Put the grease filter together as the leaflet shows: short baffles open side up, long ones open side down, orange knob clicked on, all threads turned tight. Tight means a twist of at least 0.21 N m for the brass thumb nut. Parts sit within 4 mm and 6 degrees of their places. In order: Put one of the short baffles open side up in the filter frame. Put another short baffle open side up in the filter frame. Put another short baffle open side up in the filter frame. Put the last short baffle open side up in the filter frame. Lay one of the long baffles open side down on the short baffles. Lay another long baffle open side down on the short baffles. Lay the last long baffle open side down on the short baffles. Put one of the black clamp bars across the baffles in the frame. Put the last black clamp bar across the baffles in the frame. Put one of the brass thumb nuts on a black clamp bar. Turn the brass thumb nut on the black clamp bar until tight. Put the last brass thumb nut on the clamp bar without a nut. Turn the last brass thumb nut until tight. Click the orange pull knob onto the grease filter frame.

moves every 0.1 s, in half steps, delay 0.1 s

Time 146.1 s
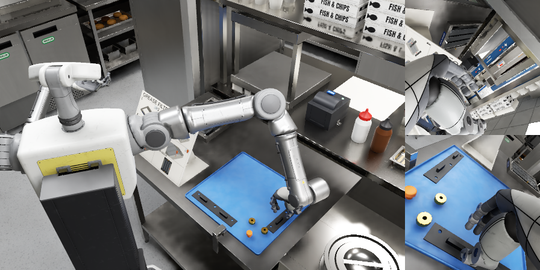C541 R566796472500600499433500574030t515527634i526573636m506574636r489544572e547679492 L372716621577437511439422487050t513483634i526416635m507416635r489456571e304747524

R498504498t500503500
R498504498t500502499i499497499m500498499r500500499
R499506496500500498500t500500501i500499500m500499500r499500500
R499506496t500501500i500499500m500499500r499500500
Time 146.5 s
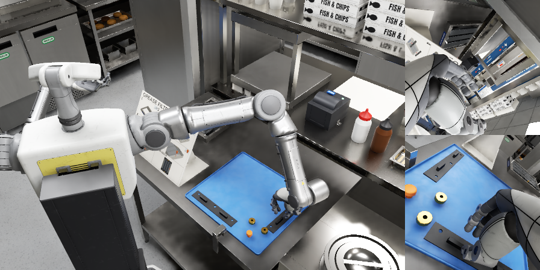C541 R566798472500600499433500574021t515532634i525569635m506570635r489544571e547680492 L372716621577437511439422487050t513483634i526416635m507416635r489456571e304747524

R498506498t500506498i500497499m500496499r500500499
R498514498t500501500i500501500m501500500r501500500
R498522498i500501500
R499524496i500502501m500502501
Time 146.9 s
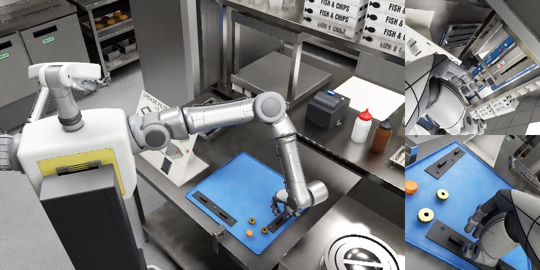C541 R566801472501600499433501574018t516534634i526568635m507568635r489543571e547682491 L372716621577437511439422487050t513483634i526416635m507416635r489456571e304747524

R499520496
R500516498
R498514498
R498508498
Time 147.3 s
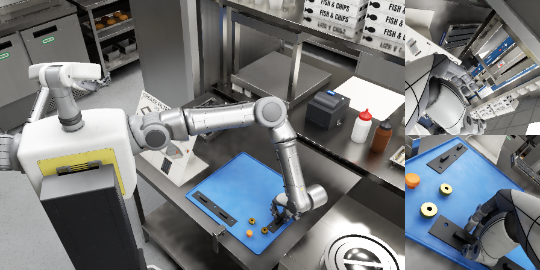C541 R566805472500600499433501574021t515532634i526569636m507569636r490543571e547686491 L372716621577437511439422487050t513483634i526416635m507416635r489456571e304747524

hold
hold
R500500498t500503500i500498500m500498500
Rt501506500i500494500m500494500
Rt501506500
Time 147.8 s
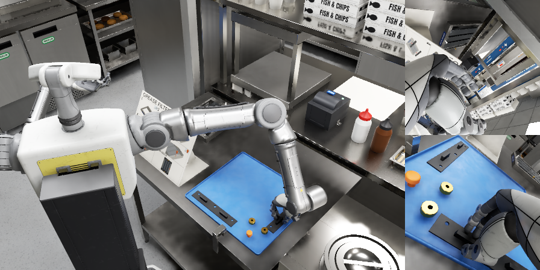C541 R566806472501600499433501574019t516533635i526568636m507568636r490543571e547687490 L372716621577437511439422487050t513483634i526416635m507416635r489456571e304747524

Rt501505500i500494500m500494500
Rt501505500i500494500m500494500
Rt501505500i500494500m500494500
Rt500500499m500499500
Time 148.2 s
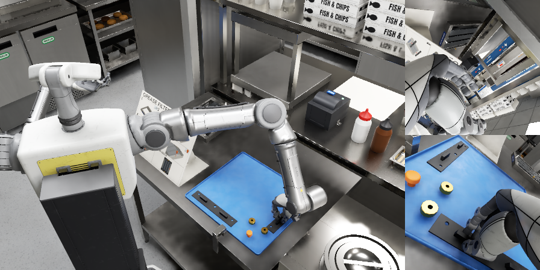C541 R566806472501600499433501574006t517539635i526561636m507561636r490543571e547687490 L372716621577437511439422487050t513483634i526416635m507416635r489456571e304747524

Rt501510496i499495498m500496497r500500499
Rt502521492i498492496m499492495r500500497
R498494498t503528489i497489495m499488494
R496466501500496500500t503526489r500500497
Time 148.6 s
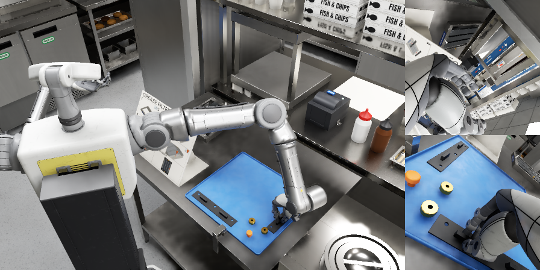C541 R566806472501600499433501574003t517540634i526559636m506560635r490544569e547687490 L372716621577437511439422487050t513483634i526416635m507416635r489456571e304747524

R492436510500490500500t503525490i497487495r500500497
R476424532500482500500t502524490m500488494r500500497
R461428557502478500500t502524490r500500497
R451446576500476502500t502524490i497487494r500501497
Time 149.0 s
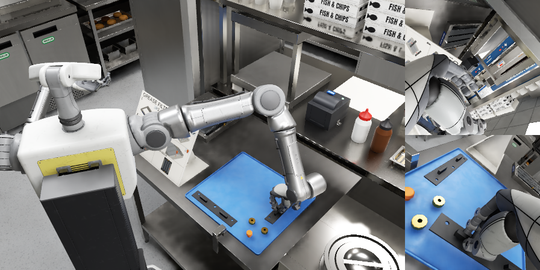C541 R563794477501600499426501567002t517541634i526560636m507560636r490544565e546675493 L372716621577437511439422487050t513483634i526416635m507416635r489456571e304747524

R445466587500476502500t502524490r500501497
R442482592500478502500t502524490r500501497
R440488592500478502500t502524490
R440492592500478502500t502524490r499501498
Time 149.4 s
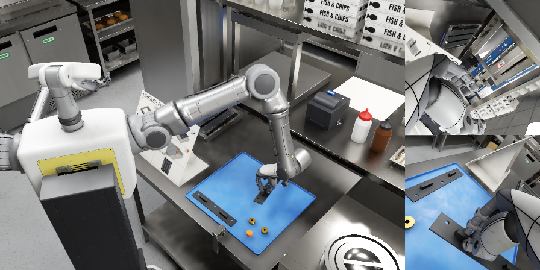C541 R551787496501600499416501554002t517541634i525560635m508560636r490545562e541659496 L372716621577437511439422487050t513483634i526416635m507416635r489456571e304747524

R440494594502480502500t502524490m498488493r499502499
R440496592502480502500t502524490
R440496592502478502500t502524490i498487495
R440496594502478502500t502524490
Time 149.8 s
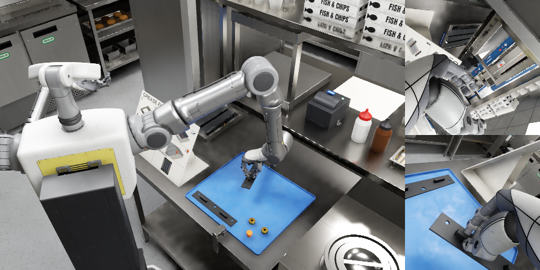C541 R538787517501600499408501539002t517541634i525560635m507559635r489547560e539655497 L372716621577437511439422487050t513483634i526416635m507416635r489456571e304747524

R442496594500478500500t502524490
R442496594500476500500t502524490
R442496592502476502500t502524490
R442498592502474502500t502524490
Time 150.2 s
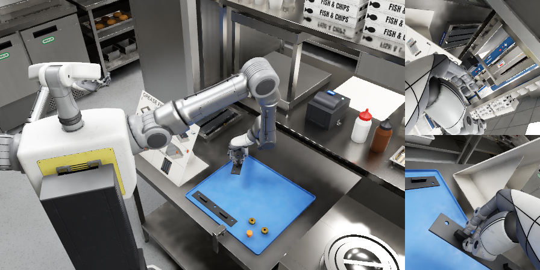C541 R526787539501600499402501522002t517541634i527559635m507560635r489547560e540658499 L372716621577437511439422487050t513483634i526416635m507416635r489456571e304747524

R444498594502472502500t502524490
R444496595500470502500t502524490
R444494594500470500500t502524490e504578546
R444494594500468500500t502524490
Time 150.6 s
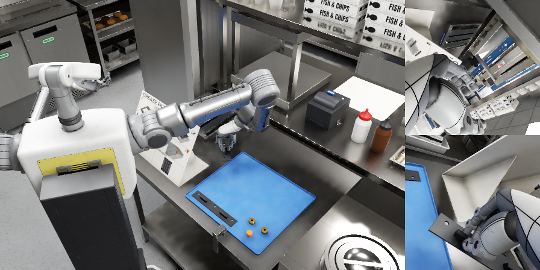C541 R514786560500600500400500500002t517541634i527559635m507560635r489547560e542671504 L372716621577437511439422487050t513483634i526416635m507416635r489456571e304747524

R440492594500466500500t502524490
R442492594500466500500t502524490
R444490594502466500500t502524490
R442490594502464500500t502524490
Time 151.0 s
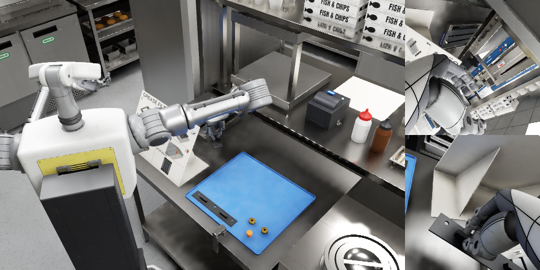C541 R502785581500600500403500475002t517541634i527559635m507560635r489547560e540688518 L372716621577437511439422487050t513483634i526416635m507416635r489456571e303747524

R442492592500462500500t502524490
R443496590500462500500t502524490
R448500583502462500500t502524490
R457508566502466500500t502524490
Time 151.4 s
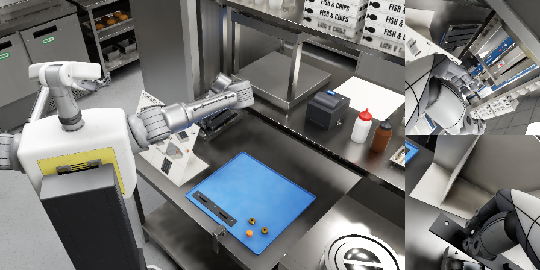C541 R490785602500600499414499449002t517541634i527559635m507560635r489547560e527701539 L372716621577437511439422487050t513483634i526416635m507416635r489456571e303748524

R467514548502470500500t502524490
R481520528502474500500t502524490
R490518512502480500500t502524490
R495510503t502524490
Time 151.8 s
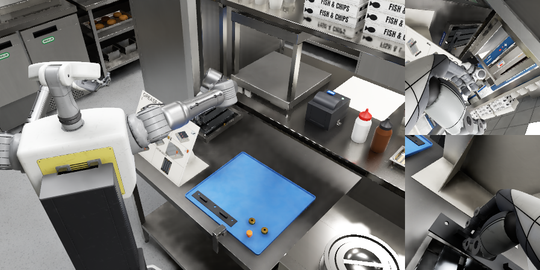C541 R484788612499600500427499432002t517541634i527559635m507560635r489547560e512708553 L372716621577437511439422487050t513483634i526416635m507416635r489456571e303748524

R498502498502496498500t502524490
Rt503524490
Rt503524490
Rt503524490
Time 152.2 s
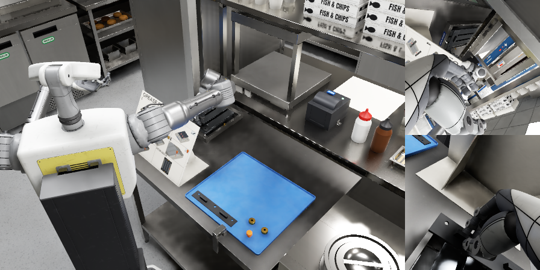C541 R484790612500600500429500429002t517541634i527559635m507560635r489547560e509710555 L372716621577437511439422487050t513483634i526416635m507416635r489456571e303748524

Rt503524490
R499496494t503524490
Rt503524490
Rt503524490
Rt503524490
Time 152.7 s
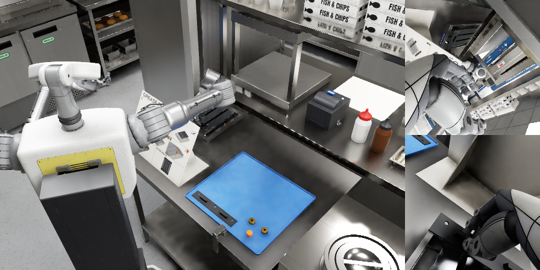C541 R484789612500600500429500429002t517541634i527559635m507560635r489547560e510709555 L372716621577437511439422487050t513483634i526416635m507416635r489456571e303748524

Rt503524490
Rt503524490
R497504496499502506500t503524490
R497516495497502513500t503524490
R497524495497500513500t503524490
R497524496500500508500t503524490
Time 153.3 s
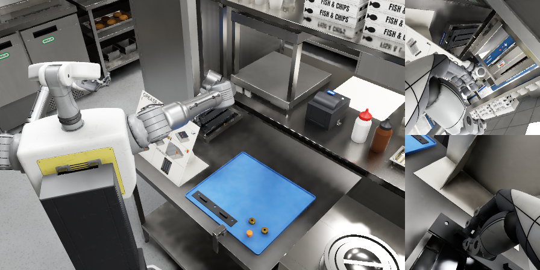C541 R483791612496600499429496430002t517541634i527559635m507560635r489547560e509712555 L372716621577437511439422487050t513483634i526416635m507416635r489456571e303748524

R499520496t503524490
R499518494t503524490
R499518496t503524490
R497520496t503524490
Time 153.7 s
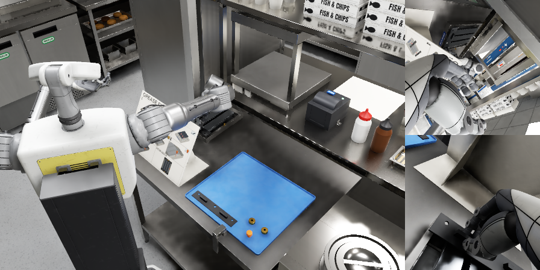C541 R483797612492600498429493430002t517541634i527559635m507560635r489547560e506717555 L372716621577437511439422487050t513483634i526416635m507416635r489456571e303748524

R497514496t503524490
R497504496t503524490
R499498496t503524490
Rt503524490
Rt503524490
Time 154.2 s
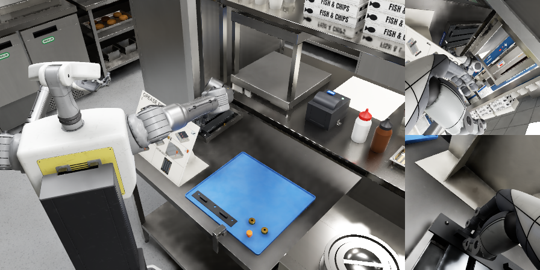C541 R483800612492600499429493430002t517541634i527559635m507560635r489547560e504719556 L372716621577437511439422487050t513483634i526416635m507416635r489456571e303748524

Rt501512496i498493498m499494497
Rt500499500i500499500m500499500
R499496496i500501500m500501500
hold
R499480494500504498500t500500499i500501500
R501452485500512498500t500499500i500501500m500501500
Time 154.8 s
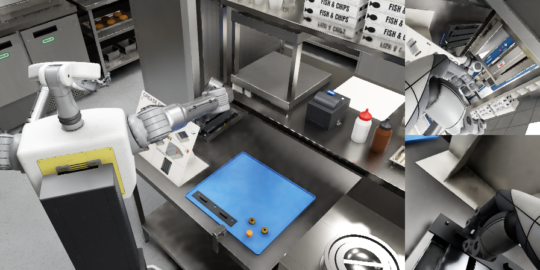C541 R483800612492600498429493430006t517539634i527561636m507562636r489547560e504719556 L372716621577437511439422487050t513483634i526416635m507416635r489456571e303748524

R515434466502520500500t499496500i500505500m500505500
R536434437502528502500t499493500i499508499m500508499r500498505
R552448416500532502500t499494500r501497507e596438412
R558466406498534500500m500503500r501497507
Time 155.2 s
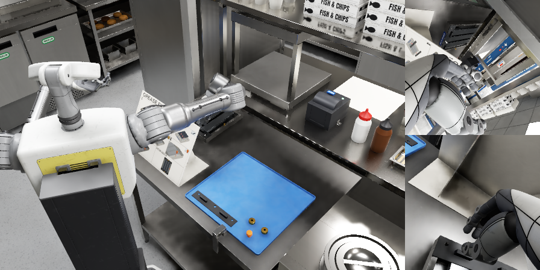C541 R489788603493600501418495443017t516534634i526567635m507568635r489545563e520708546 L372716621577437511439422487050t513483634i526416635m507416635r489456571e303748524

R560478406498534500500t500499500r500499506
R562486405500532502500
R562488405500532502500
R563488403498532500500r500500501
